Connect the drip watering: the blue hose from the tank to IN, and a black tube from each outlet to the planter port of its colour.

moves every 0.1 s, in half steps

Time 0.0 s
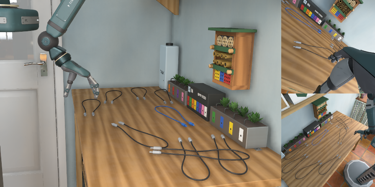C513 R443576568500600501600500501096t515488623i521606624m504606625e457446565

hold
Rm500498500
Ri498500500m500481499
Ri496500500m500456485
Ri495500500m501444462
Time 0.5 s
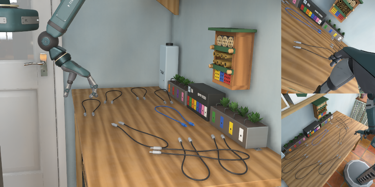C513 R443576568500600501600500501087t515488623i519605624m504575619e457446565

Ri496500500m502456455
Rm502479467
Rm501495485
Rm501498493
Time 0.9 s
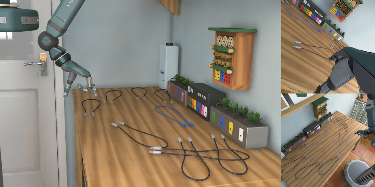C513 R443576568500600501600500501072t515488623i516605624m506544579e457446565

Rt500501501i499498501m500500495
R515496497500502500500t500511502i499484500
R540490494502506499500t500512501i500485500
R558476481504514499500t500514501i500488499
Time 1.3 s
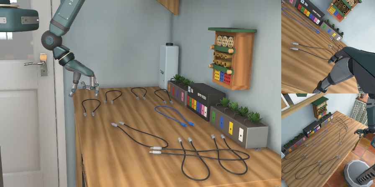C513 R447576568500600501600500499058t515494624i515592625m506544574e456443564

R563458465507524500500i500490487
R560444450509532499500i501488483
R553438440510534497500i501489485
R547436435510536497500t500504494i501491493
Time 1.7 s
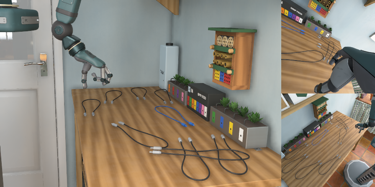C513 R461564557502600509597500476042t515504624i516577608m506544574e448427555

R540436432512536496500t500510487i501490499
R533434429512536496500t500512483i501490500
R527432429512536496500t501510486i501495500
R523430429511536495500t501509492i501496499
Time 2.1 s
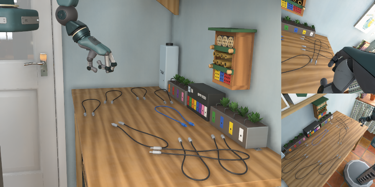C513 R467551545507599515589501454024t516516609i517567608m506543574e435412548

R517428428513536493500t501508497
R511426430513536493500t500505500i500499500
R508424433513536493500t500506498i501492497m500500498
R504422433513536493500t501503500i499500500m501500500
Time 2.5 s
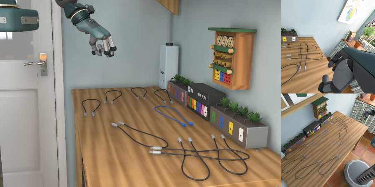C513 R471534530518596522572502430013t516525606i518563607m506543573e420400545

R501422436511534492500t501503500i500501500m500500501
R497418438511534492500t501502500i500499500m500500501
R496418439513534491500t501511496i502489495m500500498
R498418440513534491500t500501500i500501500m499500500
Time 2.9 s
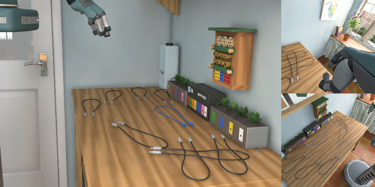C513 R471517518530592525552506415005t518531604i519559605m506543573e403391548

R504422443511530492500i499504502m500500501
R508434450510526493500m500500501
R510450459508520494500t500498501
R506470474505512497500i500501500
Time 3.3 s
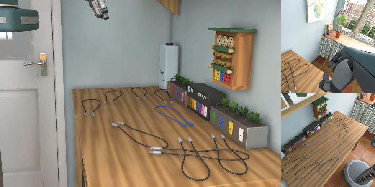C513 R473505510538589525538510408011t517528606i517565608m506543574e393388551

R502486486
hold
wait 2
R500502500
R500508500e500508500
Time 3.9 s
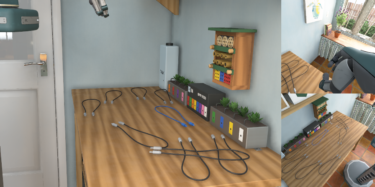C513 R473503508539589525536510407011t518528606i518566608m506543574e392387552

R500516500e500518500
R500524500e498526501
R500532500e498532501
R500540500e500540500
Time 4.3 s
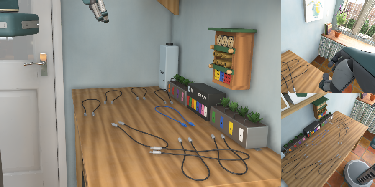C513 R473508508539589525537510407011t518528606i518566608m506543574e392392552

R500546500e502544499
R500552500e506546495
R500550500e506544495
R500544500e502542499
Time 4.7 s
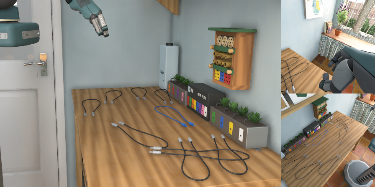C513 R473517508539589525537510407011t518528606i518566608m506543574e394402551

R500544500e502542499
R498542501e498542501
R500542500e498542501
R500542500e500542500
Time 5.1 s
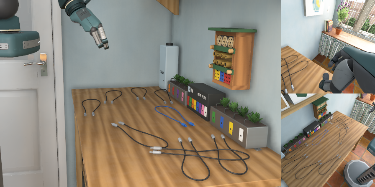C513 R473527508539589525537510407011t518528606i518566608m506543574e394411551

R500542500e500542500
R500542500e500542500
R500542500e500542500
R500540500e500542500
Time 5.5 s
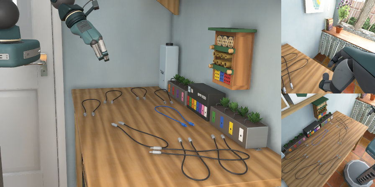C513 R473536508539589525537510407011t518528606i518566608m506543574e394419551

R500540500e498540501
R500540500e498542501
R500544500e500544500
R500542500e498544501
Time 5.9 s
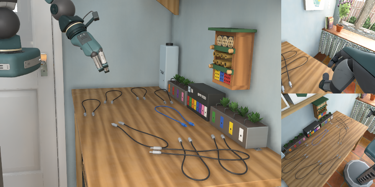C513 R473544508539589525537510407011t518528606i518566608m506543574e394428551

R500544500e500544500
R500542500e500544500
R499544498e502544499
R499542498e498542501
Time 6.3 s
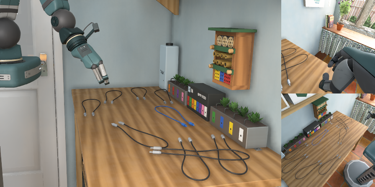C513 R473554508539589525537510407011t518528606i518566608m506543574e394437551

R500542500e498544501
R500542500e498544501
R500546500e502544499
R500544500e500544500
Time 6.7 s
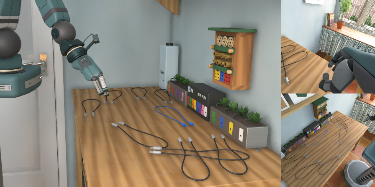C513 R473563508539589525537510407011t518528606i518566608m506543574e394446551

R500542500e498544501
R500544500e500544500
R500544500e502544499
R500542500e500542500
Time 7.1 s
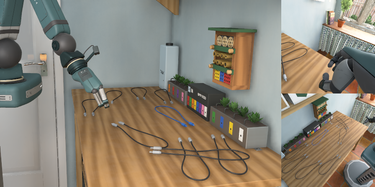C513 R473571508539589525537510407011t518528606i518566608m506543574e394456551

R500540500e498542501
R500538500e497542502
R500532500e492540506
R500524500e492532506
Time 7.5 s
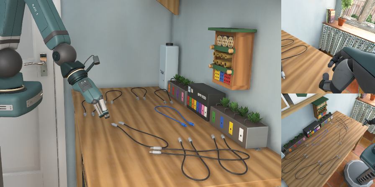C513 R473580508539589525537510407011t518528606i518566608m506543574e393464551

R500514500e497520502
R500508500
hold
hold
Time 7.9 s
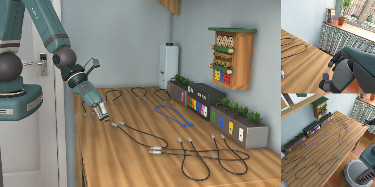C513 R473582508539589525537510407011t518528606i518566608m506543574e392467552

hold
hold
B492500508
B478500522
R496498501 B462499540
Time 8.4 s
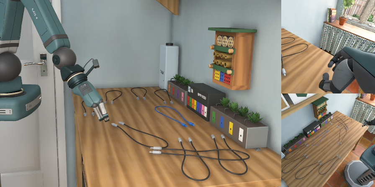C513 R473583509538589526538510408011t518528606i518566608m506543574e389467552

B451498552
R498498501 B445497558
B445497557
B452498550
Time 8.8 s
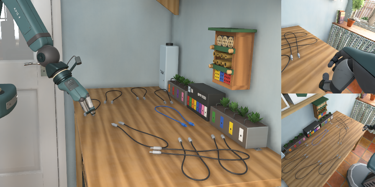C513 R456582528534588532553510416011t518528606i518566608m506543574e369467556

B463498537
B479499521
R504502499 B493500508
B501500505
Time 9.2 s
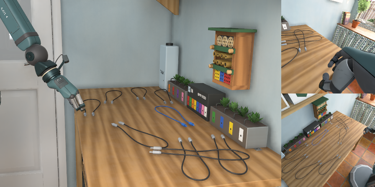C513 R448582534532588534559510420011t518528606i518566608m506543574e359467556

B502500513
R497500500 B500500522
R497500500 B499500531
B500500538
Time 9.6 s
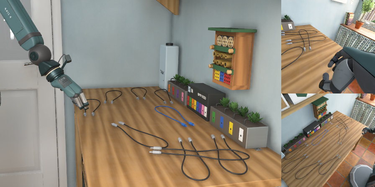C513 R450582541530589536563510423011t518528606i518566608m506543574e359467558

R501500502 B500500544
B500500550
B500500557
B500500563
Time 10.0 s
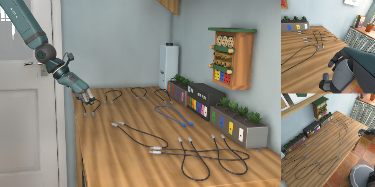C513 R451582559524588540574510433011t518528606i518566608m506543574e359467563

R501502502 B500500567
B500500572
B500500577
B500500580
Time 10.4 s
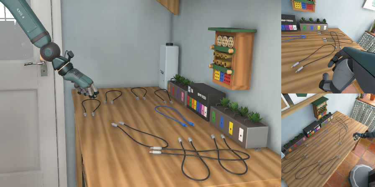C513 R448582585515588544586510450011t518528606i518566608m506543574e358467570

B500500583
B500500585
B500500586
B500500587
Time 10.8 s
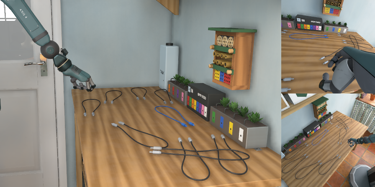C513 R440582611506589546595510469011t518528606i518566608m506543574e354467577

R498500501 B500500588
B500500588
B500500586
B500500583
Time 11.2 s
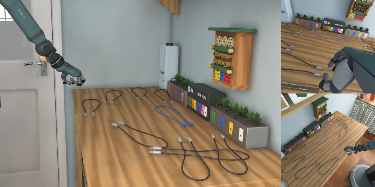C513 R420582641492588546599510497011t518528606i518566608m506543574e348467584

B500500581
B500500579
B500500575
B500500569
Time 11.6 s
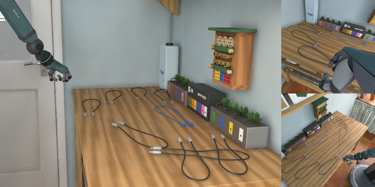C513 R399582661482588543597510520011t518528606i518566608m506543574e342467589

B500500563
B500500558
R500500500 B500500554
B500500547
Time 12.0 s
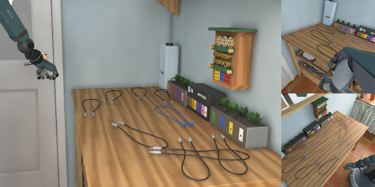C513 R380582672475588539593510537011t518528606i518566608m506543574e336467591

R502500499 B500500540
B500500532
B500500525
B500500517
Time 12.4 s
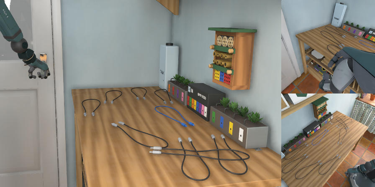C513 R369582677471589537589510545011t518528606i518566608m506543574e333467592

R503500500 B500500510
B502500501
B509500490
R498500501 B520499476
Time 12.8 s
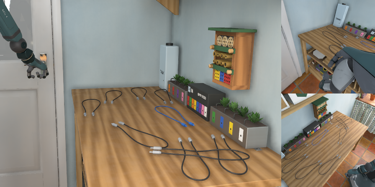C513 R368582678471589536588510546011t518528606i518566608m506543574e333467594

B532499463
R501502504 B542498453
B551497443
B558496434
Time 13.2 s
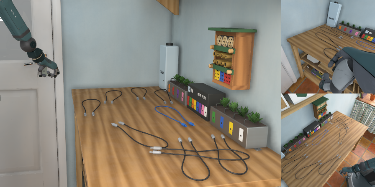C513 R380582686475589539593510536011t518528606i518566608m506543574e336467609

R503502500 B564496428
B567495425
R503500500 B569495422
B569495423
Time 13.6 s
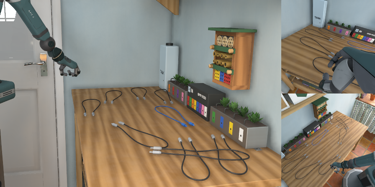C513 R409582700486589544599510513011t518528606i518566608m506543574e347467632

B567495425
B562495429
B556496438
B548497448
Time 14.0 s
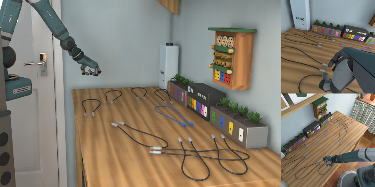C513 R436582706495589546599510492011t518528606i518566608m506543574e361467653

B539498458
R499500498 B528498468
B517499481
R497498500
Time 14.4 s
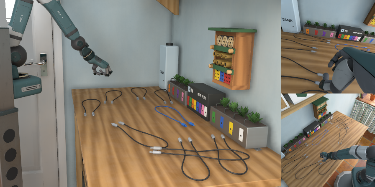C513 R450583707499589546598510482011t518528606i518566608m506543574e370467661

B501499498
B501499496
B502499494
R501502502 B504499494
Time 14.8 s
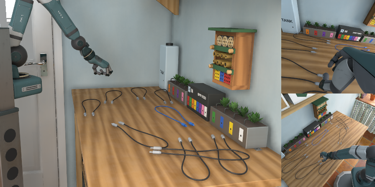C513 R450582707500589546598510482011t518528606i518566608m506543574e370467662

B505499494
B505499493
B506499493
B507499492
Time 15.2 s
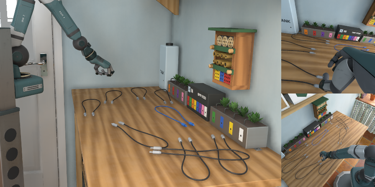C513 R452582706501589546597510480011t518528606i518566608m506543574e371467663

B508499492
B508499493
B509499492
B510499491
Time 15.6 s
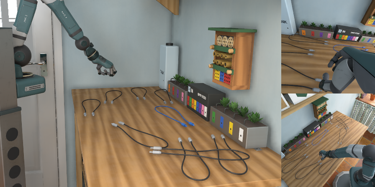C513 R456582706502589546597510477011t518528606i518566608m506543574e374467665

B510499489
B510499489
B510499489
B511499489
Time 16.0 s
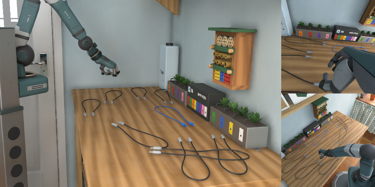C513 R460582706503589546596510474011t518528606i518566608m506543574e377467668

B511499489
B511499489
B511499489
B511499488
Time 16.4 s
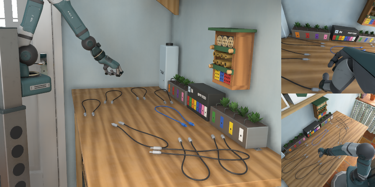C513 R465582705505589546595510470011t518528606i518566608m506543574e381467670

B511499489
B511499490
B510499490
B510499491
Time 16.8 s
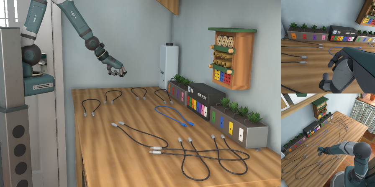C513 R470582705507589546594510467011t518528606i518566608m506543574e384467673

B509499491
B509499492
B508499493
B507499493
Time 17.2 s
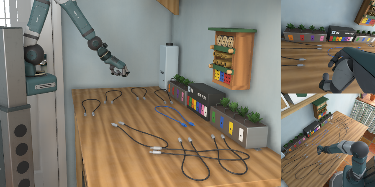C513 R474582704508589546593510464011t518528606i518566608m506543574e387467675

B506499494
B505499493
B505499494
B504499495
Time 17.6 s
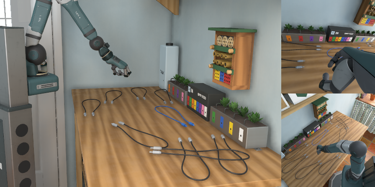C513 R477582704509589546592510462011t518528606i518566608m506543574e389467676

B503499496
hold
hold
hold
